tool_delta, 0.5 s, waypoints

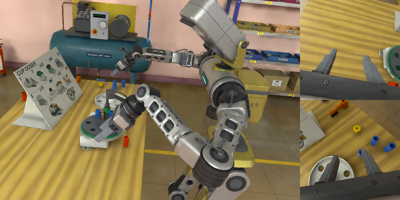R -148 619 1595, -56 76 32, 50 0 87, 51. L -112 519 795, -67 74 6, 9 0 100, 60. Base. Camera 761, 4 44 90, 100 -9 0

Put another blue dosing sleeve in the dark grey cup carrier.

R483531550492500510500 L500500500 B500500500
